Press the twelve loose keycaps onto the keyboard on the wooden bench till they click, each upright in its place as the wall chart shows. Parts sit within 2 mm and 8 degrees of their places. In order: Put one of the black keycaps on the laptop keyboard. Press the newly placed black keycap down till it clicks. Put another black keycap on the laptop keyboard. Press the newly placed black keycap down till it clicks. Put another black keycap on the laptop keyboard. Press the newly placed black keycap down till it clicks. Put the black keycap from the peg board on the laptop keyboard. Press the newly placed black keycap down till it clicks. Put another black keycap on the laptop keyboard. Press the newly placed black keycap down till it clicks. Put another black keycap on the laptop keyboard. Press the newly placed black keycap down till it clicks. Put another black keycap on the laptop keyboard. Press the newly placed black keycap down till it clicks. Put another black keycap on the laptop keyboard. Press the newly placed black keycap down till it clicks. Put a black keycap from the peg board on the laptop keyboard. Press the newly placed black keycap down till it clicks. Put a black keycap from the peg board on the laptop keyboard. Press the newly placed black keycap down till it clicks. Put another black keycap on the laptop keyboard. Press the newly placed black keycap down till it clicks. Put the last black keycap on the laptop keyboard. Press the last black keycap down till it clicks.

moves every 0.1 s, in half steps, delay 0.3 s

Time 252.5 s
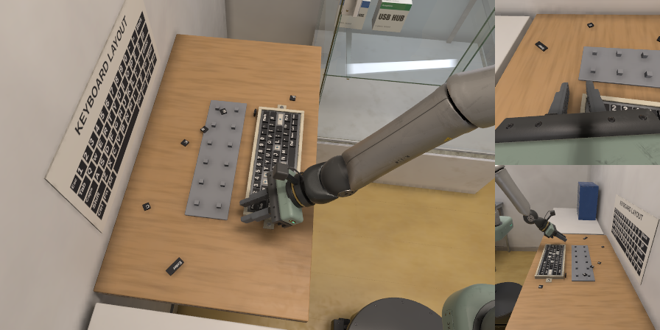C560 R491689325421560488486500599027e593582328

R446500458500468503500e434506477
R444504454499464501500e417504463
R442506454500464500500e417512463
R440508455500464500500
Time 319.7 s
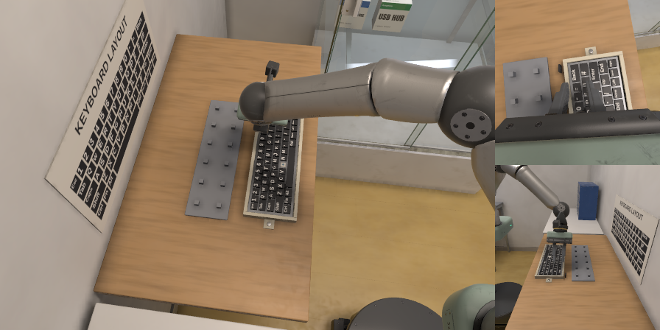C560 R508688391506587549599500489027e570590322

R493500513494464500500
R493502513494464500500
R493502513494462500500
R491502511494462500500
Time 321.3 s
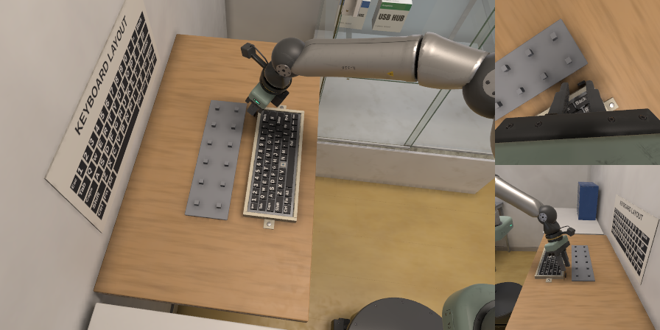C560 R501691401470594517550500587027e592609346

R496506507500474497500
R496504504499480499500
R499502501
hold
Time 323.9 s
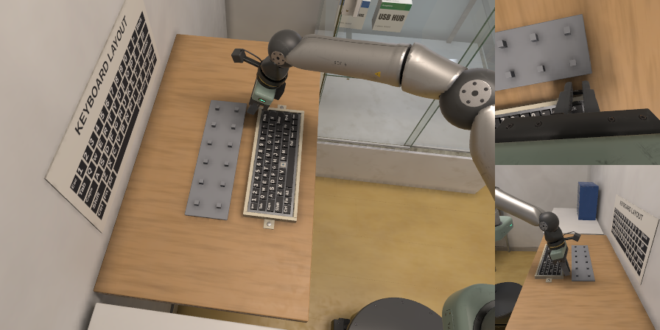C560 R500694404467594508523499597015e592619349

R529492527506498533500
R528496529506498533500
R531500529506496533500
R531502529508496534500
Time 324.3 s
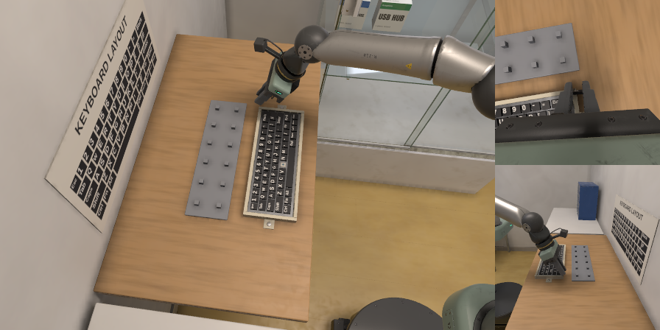C560 R505690410448585512521500598015e608619353

R529504527506498535500
R529506527505498534500
R528510529505498531500
R526514527505498528500
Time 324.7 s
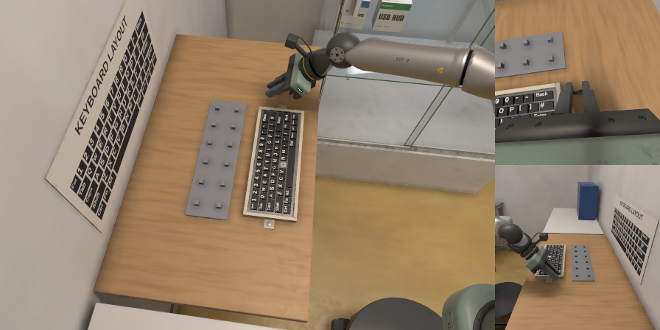C560 R512691416428568514519500598015e626630356

R522514520505498523500
R517512514505500517500
R507514507501500510500
R501516501
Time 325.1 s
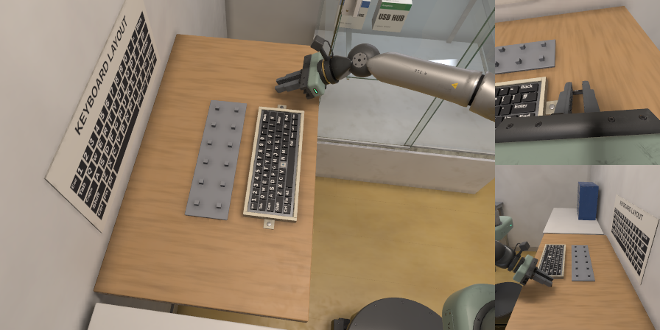C560 R518693422415551515517500598015e636649355

R499512499500500500500
R500508500501500499513
hold
hold
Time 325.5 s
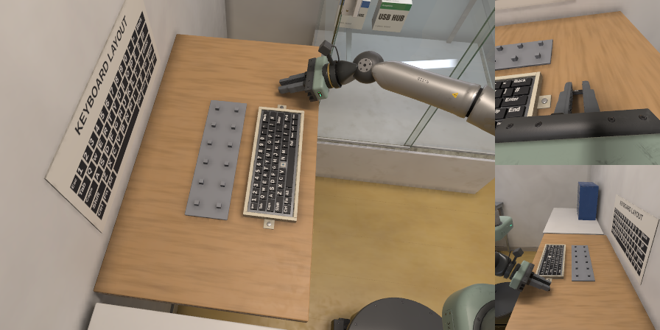C560 R519696422413547516518500598015e638655355

hold
hold
hold
R506504500496504490500
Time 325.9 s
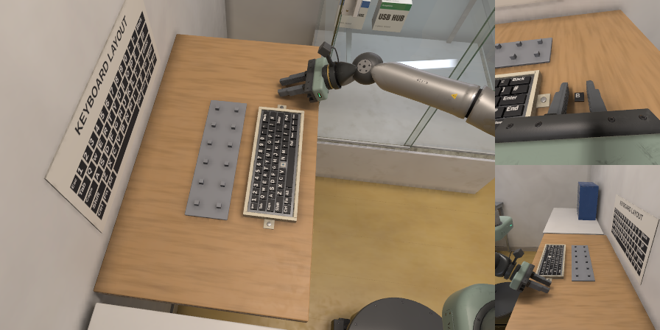C560 R519696422413547516517499598028e638655355

R511506500495506480500
R508504500496504484500
R504506502
hold
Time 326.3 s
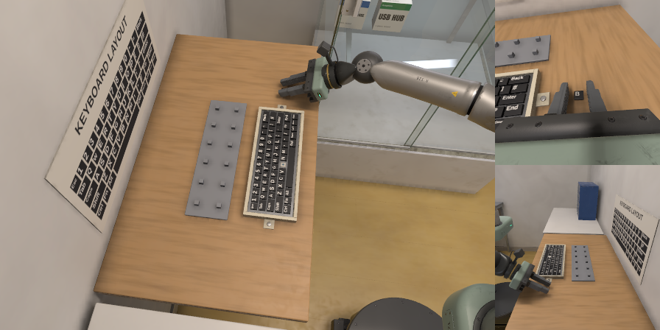C560 R520697423417554517520500598028e637649355

R500500500
R500498500500500500472
R500500500
hold
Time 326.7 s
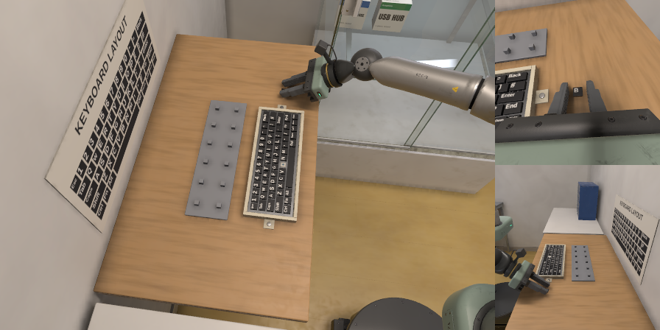C560 R521698423419556517520500598028e636647356

hold
R500498500
R500488500
R500476497
R499468476
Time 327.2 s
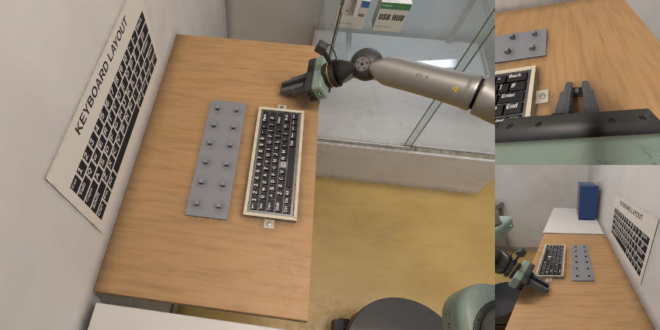C560 R521698423419556517520500598015e636647356

R498468452
R496474429500498500500e527440491
R493482415500496500500
R493488409500494500500
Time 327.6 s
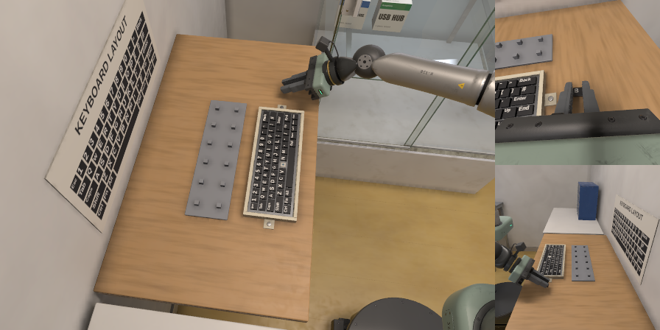C560 R520691417419556517521500598015e639640355

R496492409
R493496409500496500500
R492498408500496500500
R493502409500496500500
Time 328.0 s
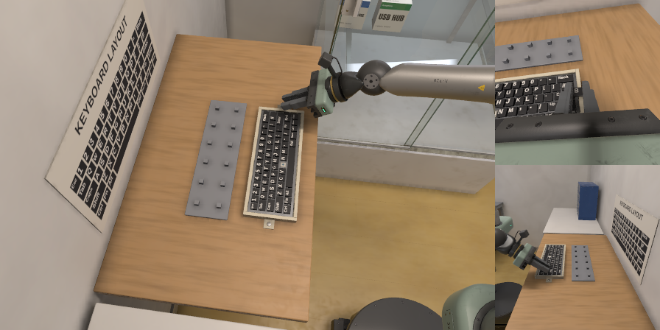C560 R519688398418556515518500598015e644627352

R495506411500496500500
R495510414499496499500
R493512418499496499500
R496512435e469460488
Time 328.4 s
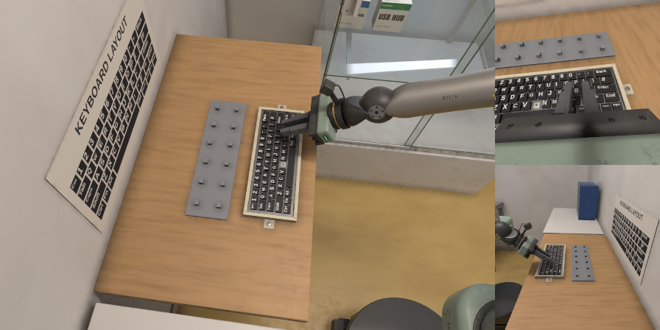C560 R518689378418555513515500599015e641611348

R498512455500498500500e479478492
R500508477e489490497
R499502493
hold
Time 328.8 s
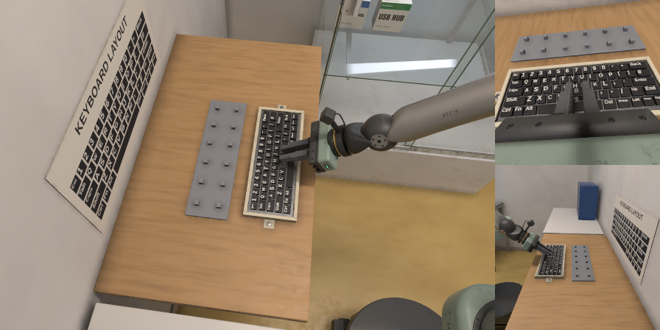C560 R517691363418556511513500599015e634601345

hold
R499508501
R497514500
R499512499
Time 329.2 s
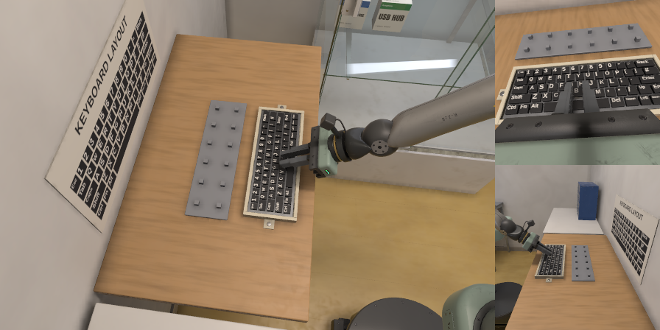C560 R517692362418556511513500599015e634600345

R500506500500500500510
R501504501500500500506
hold
R500500500
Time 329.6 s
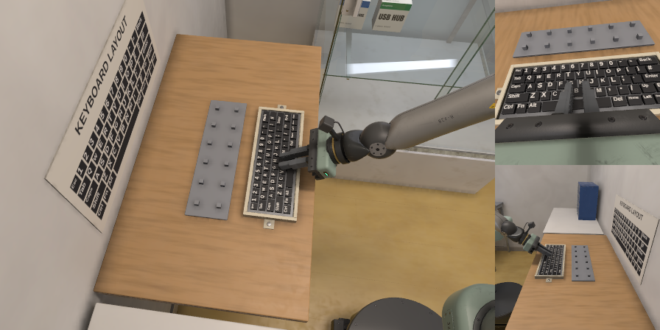C560 R517694362418556511513500599025e633602346

hold
hold
R500494500
R500490500500500500479
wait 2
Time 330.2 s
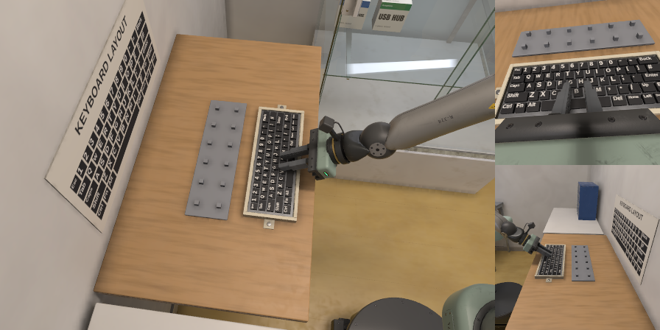C560 R517694362418556511513500599021e633602345

hold
hold
R501508499
R501516499
R500524500
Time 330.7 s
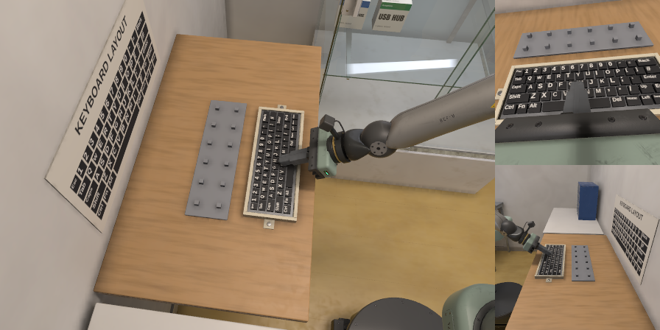C560 R517693362418556511513500599000e633601345

R503534500
R506534500
R507534499
hold
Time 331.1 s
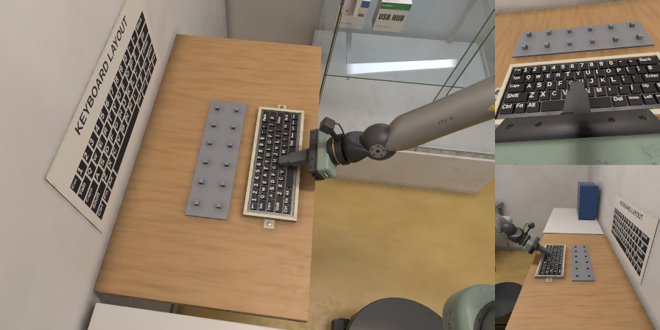C560 R516694362416553511513499599000e632603346

hold
R506512497
R507488499496500490537
R516456499
